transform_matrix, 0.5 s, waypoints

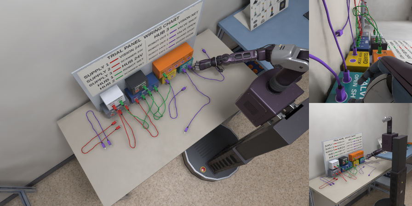R 496 -56 79, 75 22 -63, -8 97 24, 17, tips 13 19 104, 13 60 105, 5 36 62, -8 33 53, -18 33 49. Base. Camera 7 613 1322, 32 -21 -92, -58 -82 -1
matrix: -0.661 -0.080 0.746 0.496 0.128 0.968 0.217 -0.056 -0.739 0.239 -0.629 0.079; gripper: 0.017; thumb: 0.013 0.019 0.104; index: 0.013 0.060 0.105; middle: 0.005 0.036 0.062; ring: -0.008 0.033 0.053; little: -0.018 0.033 0.049
base: 0.000 0.000 0.000

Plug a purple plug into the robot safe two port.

matrix: -0.662 -0.082 0.745 0.492 0.127 0.967 0.219 -0.056 -0.738 0.240 -0.630 0.083; ring: -0.008 0.033 0.055
